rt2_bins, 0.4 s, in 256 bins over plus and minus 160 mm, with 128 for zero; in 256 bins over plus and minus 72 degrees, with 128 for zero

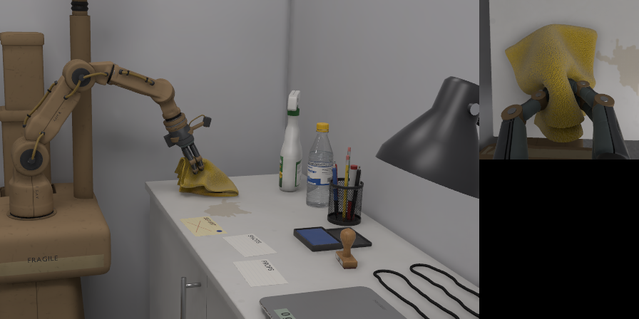R 40 428 922, -3 42 -91, 100 6 0, 12, tips 0 -12 120, 10 12 122, -10 16 121. Camera 1856 -67 1414, -92 31 -24, 32 95 3

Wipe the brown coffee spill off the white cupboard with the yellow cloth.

0 129 128 101 129 128 128 255 128 128 128 128 128 128 128 128 128
